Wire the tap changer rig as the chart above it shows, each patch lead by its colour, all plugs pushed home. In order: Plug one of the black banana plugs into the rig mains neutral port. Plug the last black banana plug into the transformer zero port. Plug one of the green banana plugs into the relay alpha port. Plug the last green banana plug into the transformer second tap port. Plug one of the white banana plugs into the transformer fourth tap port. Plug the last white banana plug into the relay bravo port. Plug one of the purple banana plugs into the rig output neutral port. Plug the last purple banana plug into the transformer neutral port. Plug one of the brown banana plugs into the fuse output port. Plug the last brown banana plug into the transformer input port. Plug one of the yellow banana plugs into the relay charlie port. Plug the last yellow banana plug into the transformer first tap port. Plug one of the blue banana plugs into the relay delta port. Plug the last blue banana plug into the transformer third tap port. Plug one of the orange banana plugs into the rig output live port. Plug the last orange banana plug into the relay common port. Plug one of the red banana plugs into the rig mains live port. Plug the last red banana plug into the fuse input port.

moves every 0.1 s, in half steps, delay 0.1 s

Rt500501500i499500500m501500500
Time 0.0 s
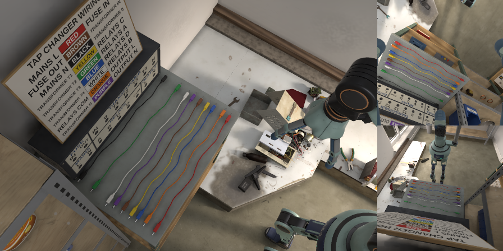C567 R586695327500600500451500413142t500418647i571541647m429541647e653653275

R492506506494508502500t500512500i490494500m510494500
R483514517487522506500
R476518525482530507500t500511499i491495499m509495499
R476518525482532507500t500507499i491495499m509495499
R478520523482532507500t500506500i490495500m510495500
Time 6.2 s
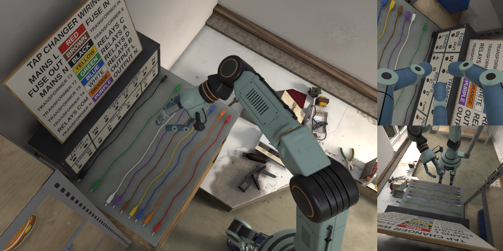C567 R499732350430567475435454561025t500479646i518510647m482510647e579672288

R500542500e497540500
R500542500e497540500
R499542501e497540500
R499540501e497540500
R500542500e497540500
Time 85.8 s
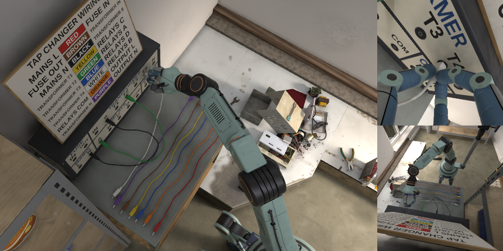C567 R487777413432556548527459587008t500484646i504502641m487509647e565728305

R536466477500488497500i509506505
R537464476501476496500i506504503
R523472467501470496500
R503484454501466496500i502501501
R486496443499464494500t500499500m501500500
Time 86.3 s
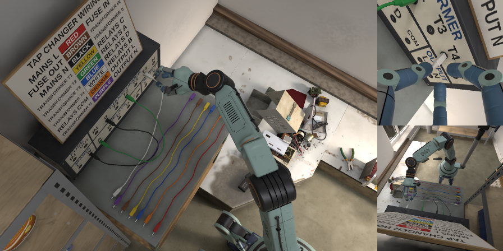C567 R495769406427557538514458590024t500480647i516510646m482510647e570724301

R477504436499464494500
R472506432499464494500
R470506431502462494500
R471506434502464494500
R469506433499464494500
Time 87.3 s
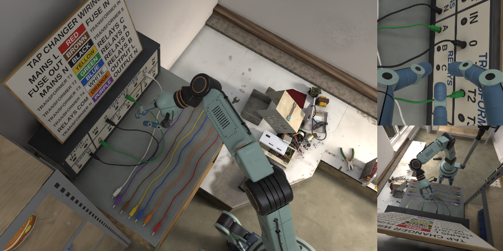C567 R481771368425565487450458576025t500479647i517510647m483510647e567724299

R469506433501464496500
R472506432499464494500
R471506434499464494500
R471504434501466496500
R469506433501464496500
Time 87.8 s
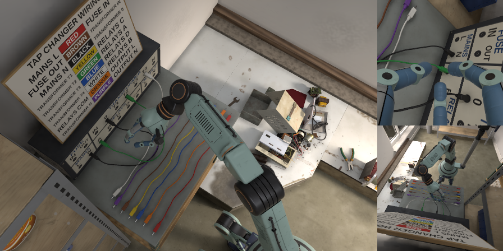C567 R473773349437568463426461555025t500479647i517510647m483510647e561727300

R467506431501464496500
R469510433501466496500
R472528435499468494500
R473548443499470494500
R483566466500480497500
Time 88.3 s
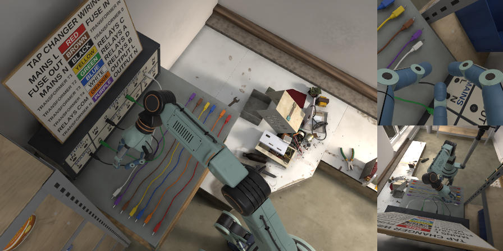C567 R465776330455572447411464527025t500479647i517510647m483510647e553732300

R494572488
R500566497
R500552500
R500528500
hold
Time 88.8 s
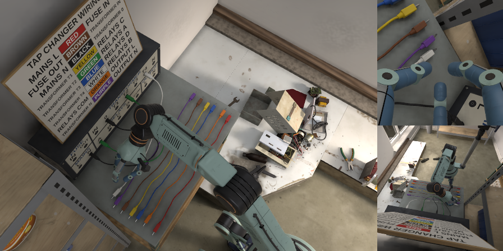C567 R463794325461572443408465519025t500479647i517510647m483510647e549735301

hold
hold
hold
R489524481500504500500
R478546463500508500500
R480552461500508500500
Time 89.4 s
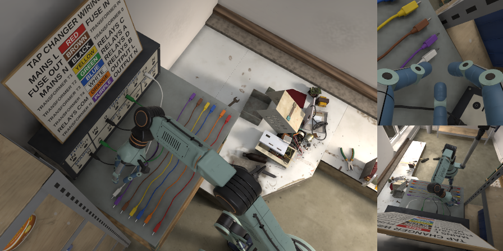C567 R462797323460572443408465521025t500479647i517510647m483510647e549735300

R485548470500506500500
R492542484500504500500
R497534495
R496520502
R495506503
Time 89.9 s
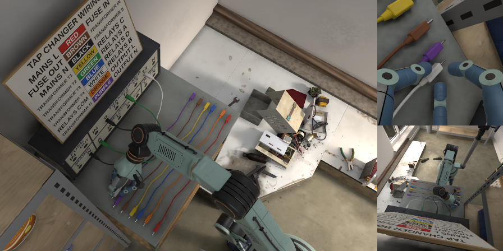C567 R458809317458572445409466525025t500479647i517510647m483510647e548735298

R499508502
R503510500
R501510498t500503501i495497500m504497500
R500508500
Rt500502501m503496500
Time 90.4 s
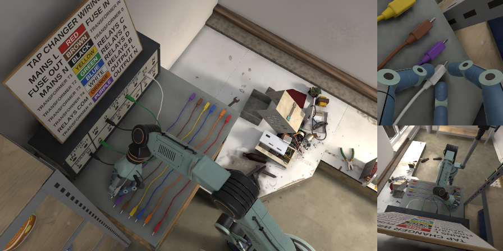C567 R458810317458572445409466525020t500484645i517510647m484511646e547735298

Rt500502501i496497499m503496500
Rt500501500i495497498m503496498
Rt500507497i488493493m511492493
Rt500512493i482490488m518488487
Rt500512493m518487488
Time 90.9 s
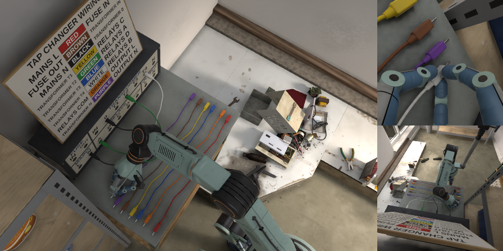C567 R458810317458572445409466525008t500488645i508504645m488509646e547735298

Rt500512493m517487488
R500494500m517487488
R500486500t500512493
R502474504t500513493i490494494
R503466505t500508495i499499499m511490492
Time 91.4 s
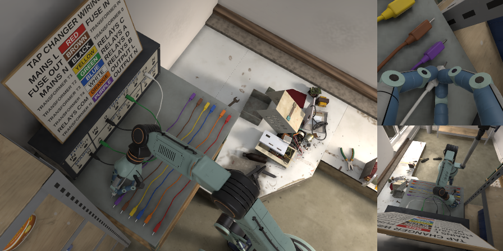C567 R458809317457572445409466525003t500489645i503502641m490508645e548734298

R503476505t500508496i499499500
Rm511489492
hold
hold
R520502480500504500500
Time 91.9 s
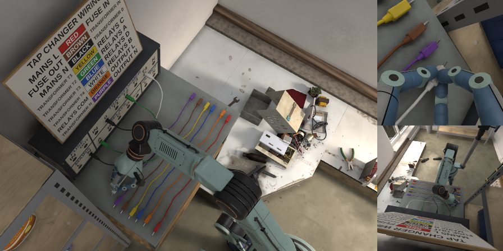C567 R459804318458572445409466525003t500488645i504502642m489508645e549733298

R542504462497506500500t500509495m510488492
R565502457493510499500t500510494m511487491
R578504462490512500500t500512493i496498497m513486490
R592500473488516499500t500514492i494497496m515485488
R600498487486520499500i493496496m516484487
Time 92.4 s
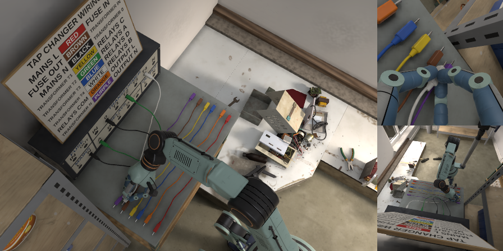C567 R472805309453569445412466533003t500488645i503501642m489508645e559724290

R597492502481522498500i494496496
R592484516480526497500
R575474541480526497500
R556464564480526500500
R536456577478528498500
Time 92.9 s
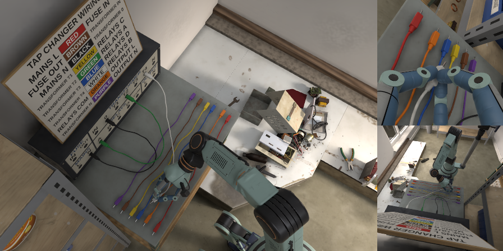C567 R496801312441561447422475557003t500488645i503501642m489507645e572716282

R517452572478528498500
R498450567478528498500t499515492i495497497m515483487
R482446562478530498500
R473448557480530500500
R470454555479530501500
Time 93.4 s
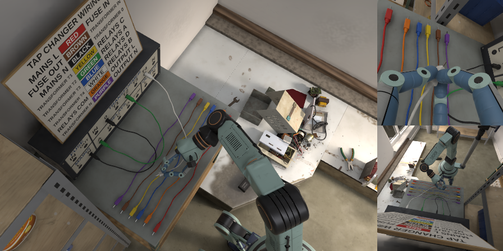C567 R499787331428551453441490580003t500488645i503501642m489507645e573717287

R471462553479530501500t499515491i496497498
R472470552479530501500
R472476549479530501500
R473480547480530500500t499516491i497498498m516482486
R473484547480530500500
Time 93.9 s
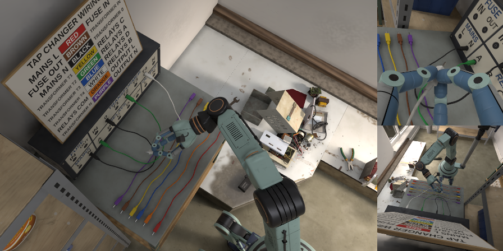C567 R491777346417543466465508593002t500488645i503501642m489507645e572719291

R473490547480530500500
R473490547479532501500t499516490i498498499
R473490545480532502500
R471494546480530500500
R467500545480530500500t499515491i499498499
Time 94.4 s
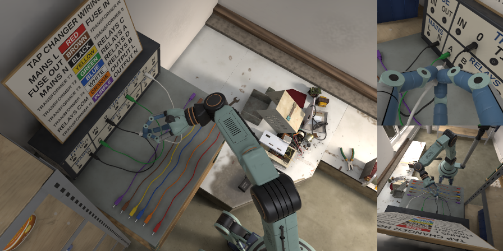C567 R483774359409538483493527596002t500488645i503501642m489507645e570721294

R459516542480530500500
R454532535480530500500t499515491
R458550528484526500500t499515491i500499500
R465562516490518500500t499515491m516481485
R473568502493512499500t499516491
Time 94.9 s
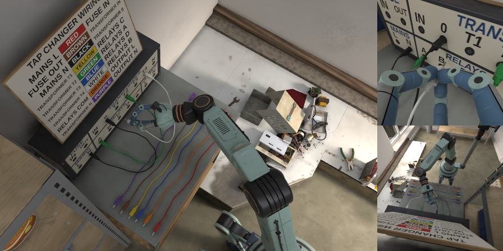C567 R472780371407537500518544588003t500488645i503501642m489507645e566724298

R476566491t499515491
R474560482t499513493i503501502m513483489
R469552478500502500500t500509496i494497496m513492492
R469538478
R474522482
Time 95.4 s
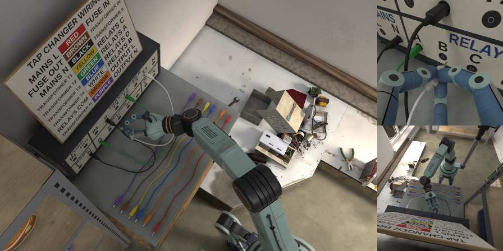C567 R464797368407538504523547585004t500488645i504502643m489508645e560729301

R485510490
R494504498
hold
hold
R497500500502506504500
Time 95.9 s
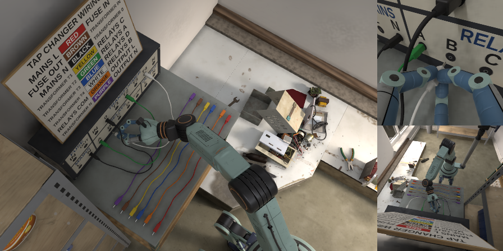C567 R460800366407538504523547585003t500488645i503501642m490509645e559730302

R496500502504512508500
R495500503503510505500i495498497m511490493
R491500505
R491500505
R493500505
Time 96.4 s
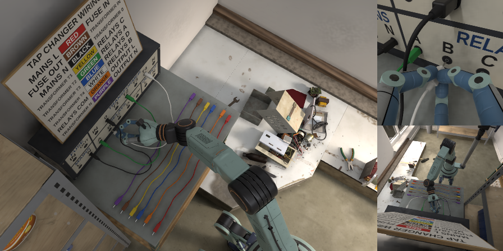C567 R459800367407534510526547584003t500488645i503501642m490509645e558729301

R493500505
R491500505
Rt500508496
Rt500509496i495497497m512490493
Rt500510495i493496496m514489491
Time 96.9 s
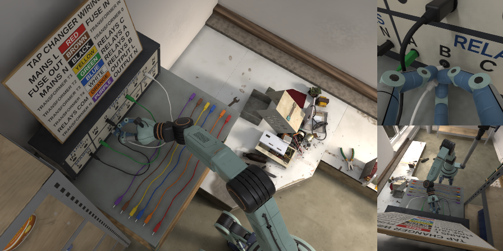C567 R457800368407534510526547584003t500488645i503501641m490509645e557730302

Rt500512494i491495495m516488490
Ri491495494m517488489
R493500502m516488489
R488502506500498500500i492496495m516489490
R485502506
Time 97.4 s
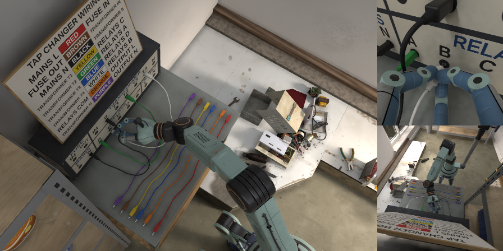C567 R457800368407534510526547584002t500488645i502501642m490508646e557731302

R485502506t500511495i493496496m515489491
R481502508
R480502510m515490491
Ri496498497
hold
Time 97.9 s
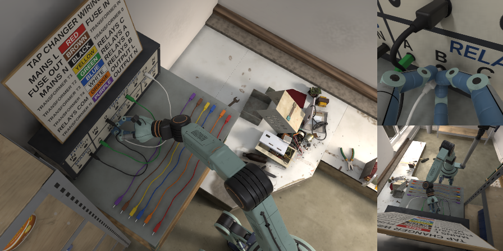C567 R455800370407534510526546585001t500488645i500500640m490508646e556732303

Rt500510495i497498498m513490492
hold
Rt500509496i497498499
R496502499t500505497i501500501m508492495
R500500497t500498500i509505505m500497499
R502500497t500494501i514508506m495500501
R505500497t500493501i514508505m493500501
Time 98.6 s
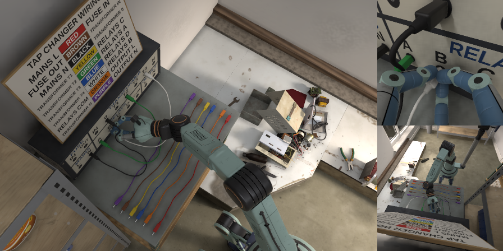C567 R455800370407534510526547585006t500487646i505503643m490509646e556732303

R511498496t500493501m493500501
R517496495i506503500m494501500
R529494495t500498500i503502500m498501500
R541488499
R546470506
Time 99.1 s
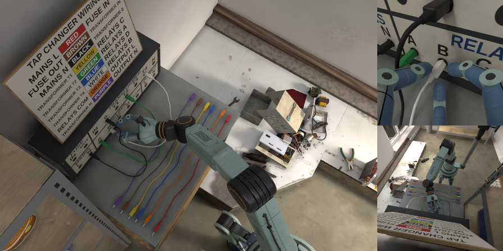C567 R460799369406534510526546585025t500479647i517510646m482510647e558730302

R546452513
R539430512
R531416509498498499500
R538414494493494492500
R549422483488494486500
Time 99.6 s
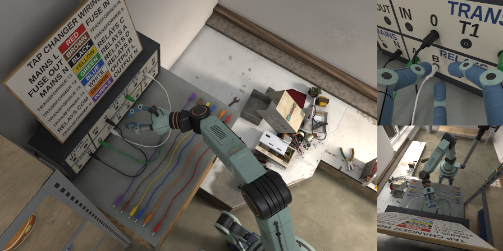C567 R471782371407535508525547584025t500479646i518510646m482510647e565724296

R553442488489504479500
R550464501493516474500
R540484514497522475500
R531496522501526476500
R527502524503528477500
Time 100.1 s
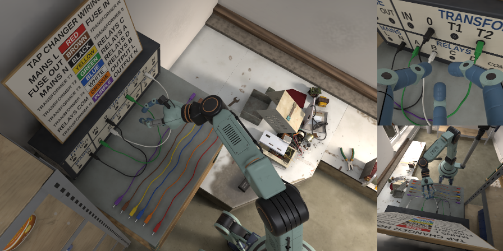C567 R484771371417554515544546577025t500479646i518510646m482510647e572717286

R527500524503530477500
R529502525503530477500
R526502525504528478500
R526502525504530478500
R526502525503530477500
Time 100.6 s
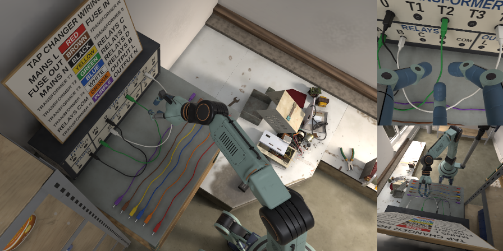C567 R493772379437569537571531562025t500479646i518510646m482510647e574715280

R524502524504530475500
R526502525504530475500
R526502525504530478500
R527504527503530477500
R527504527503530477500
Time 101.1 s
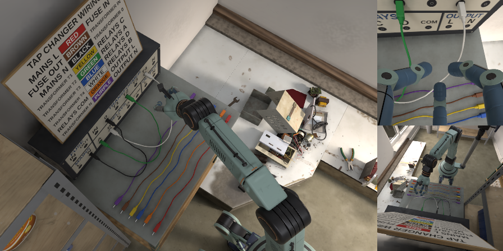C567 R501773386466578553591512540025t500479646i518510646m482510647e572716281

R525504527504528478500
R525502527506530477500
R527502527504530475500
R527504527503530477500
R525506527504530478500
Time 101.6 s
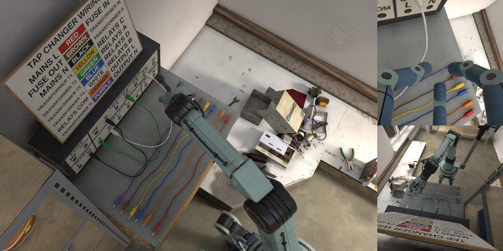C567 R509773394499580561599491514025t500479646i518510646m482510647e566720288

R525508527504530478500
R525512527503528477500
R526526528504528475500
R525544527504528478500
R516562518502520484500
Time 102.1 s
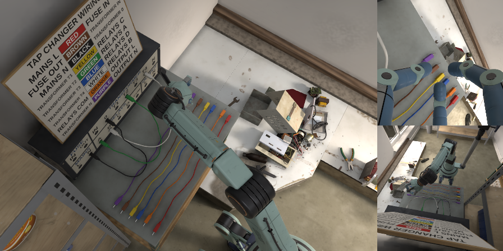C567 R517778401532574559594470487025t500479646i518510646m482510647e556729298

R507574508
R502568501501502498500
R500552500
R500530500
R500508500
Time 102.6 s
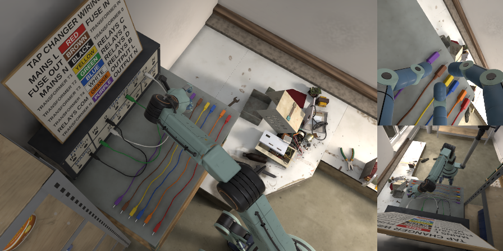C567 R519794403539572557592465480025t500479646i518510646m482510647e552735303

R500500500500500500500
hold
R502504504
R515522520
R527542537
R528552539
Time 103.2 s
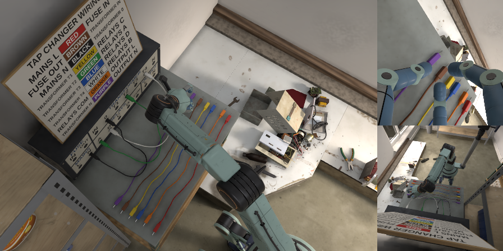C567 R520797405539572558592466480025t500479646i518510646m482510647e552735304

R523550533500498500500
R514542518
R505534507
R498520503
hold
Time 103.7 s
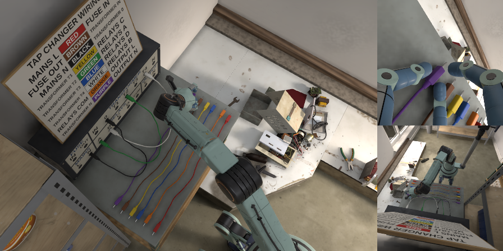C567 R525809412539572558592465481025t500479646i518510646m482510647e551739309

R500506500
R503508500t500503501i496498500m504497500
R504508498
Rt500503501i496498500m504497500
Rt500503501i496497500m504497500
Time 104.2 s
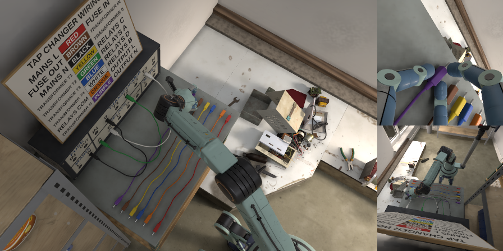C567 R525810412539572558592466481018t500484646i515509646m486509646e551739309

Rt500503501i496497500
Rt500501499i497498498m504497498
Rt500507496i490494494m511492493
Rt500512492i485491489m518488487
R500502500
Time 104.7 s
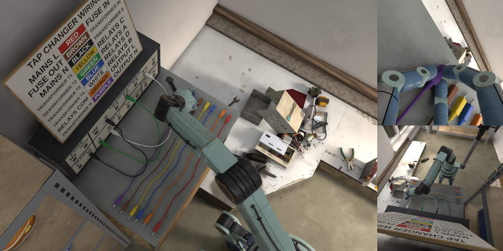C567 R525810412539572558592466481009t500487646i509505644m489508646e551739309

R500494500t500513493i490494493m517486487
R500484500m517486487
R498472496t500508496i498499499m511489492
R498466493i499500500m511488492
R497476495
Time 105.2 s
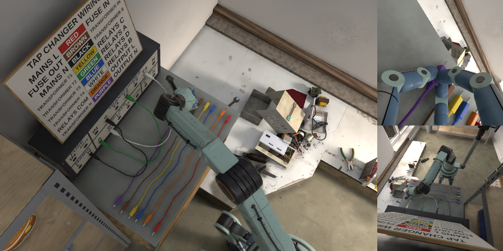C567 R525807411539572558592465481003t500488645i503502640m490508646e552738308

R498492499
hold
hold
R493494502502486501500t500509495i499500500m511487491
R489488504502470504500
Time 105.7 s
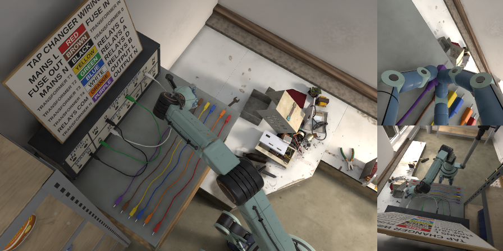C567 R524804411538572558592466482003t500488645i504502641m490508646e552738308

R488486503502464504500
R486488505502464504500t500510495m512486491
R485490506503464505500
R485490506503464505500i499499500m511485491
R486492505503464505500m511485490
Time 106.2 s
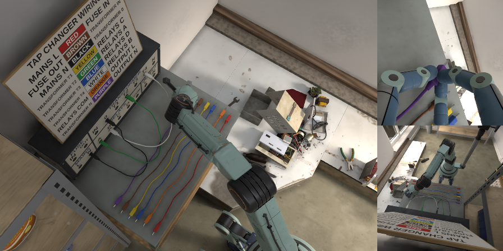C567 R520801413514571569594469513004t500488645i504502641m490508646e558730302

R488494506501466506500i500500501m511486491
R485496506501464506500m511486491
R485496509503464505500t499511494m512485490
R485498506503464505500t499513493i497498498m514484488
R485498506502464504500t499514492i495497496m515483487
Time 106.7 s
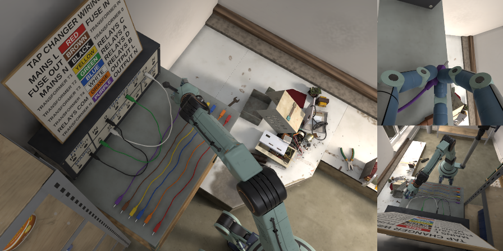C567 R515799415487569571586473543004t500487645i504502642m489507646e563726299

R487498507502466504500t499513493i497498498m513484489
R487496507502466504500t499515491i495497496m516483486
R487496507502464504500t499515491i496497497m516482486
R484498508503464505500t499515491
R483498509503462505500t499515491i497497498
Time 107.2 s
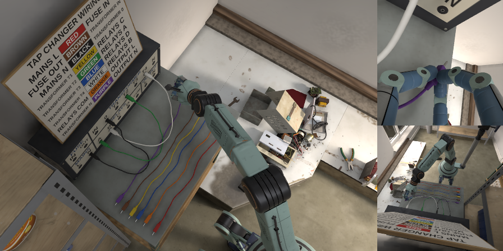C567 R511799416462567564569474568003t500488645i503502641m489507646e566726301

R483496509503462505500
R480496510502462507500
R476498511502462507500
R470500519503464505500t499515492i498498499m517482485
R464504523503466505500
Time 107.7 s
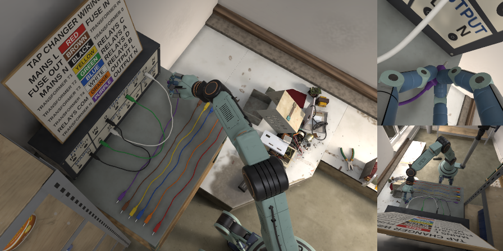C567 R504798419439563548543475587003t500488645i503502641m489507646e567730309

R464510523502474504500
R468510521500482503500
R480506512t499512494i504502503m512485490
Rt499511494i505502503m511485490
R498500499502500501500t499512493
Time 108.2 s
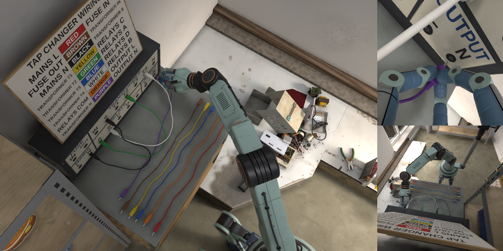C567 R497800424430561537528475593004t500487645i504502642m489507646e566739320

R500500500i494497495m512487490
Rt500507497i498499498m508492495
hold
Rt499508496i502501501m509489493
Rt499510495i499500500m510487492
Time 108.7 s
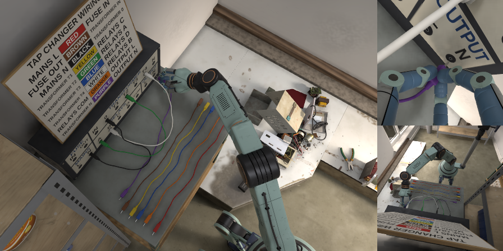C567 R497800424430561537528475593005t500487645i504502641m489507646e566739320

Rt500507496i500501500m508491494
R498498503498496496500m507491495
R497498508495490491500i502502502m507490495
R497500508495490491500i500500501m507491495
R496500505
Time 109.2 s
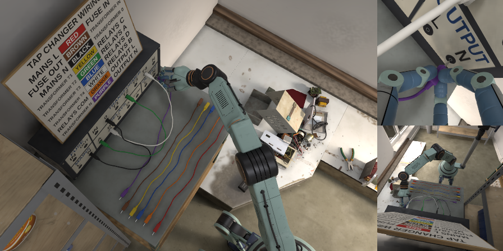C567 R496800424431565533522476594006t500487645i505504642m489507646e566741322

R495498503i499499499
R493498505
R493500505
R492502504
R492500504
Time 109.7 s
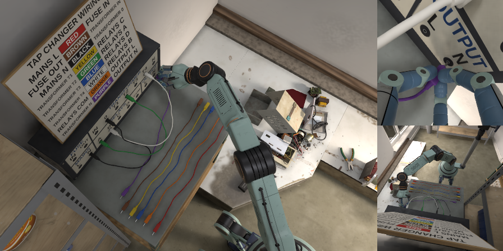C567 R495800426432566532521476595005t500487645i505503642m489507646e565744324

hold
Rt500509496i499499499m509490494
Rt499510495i496498497m511489492
Rt499512494i494497496m513487491
Ri496497497m513487490
Rt499516491i492495494m518484486
R495502503t499519489i489493492m521483483
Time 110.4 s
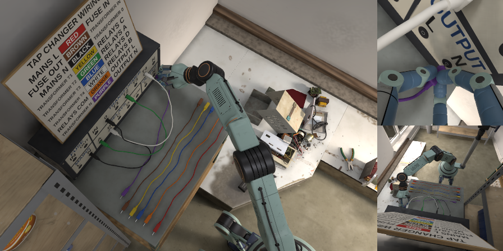C567 R494799426432566532521476595003t500487645i503502640m489506645e565745324

R489504507500498500500t499519489m521482483
R488504509t499520488m522482482
R488504509t499520488
R483506509
R481506511
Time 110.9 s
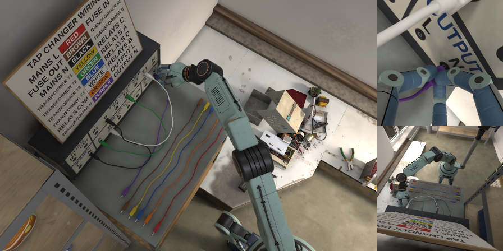C567 R493799427431566531520476595002t500487645i501500639m489506645e564747326

hold
Rt499519488i492495494
Rt499520488
hold
Rt499516491i494496496m518487487
R496502502t500506498i498499499m507495497
R501500498t500499500i501501500m499500500
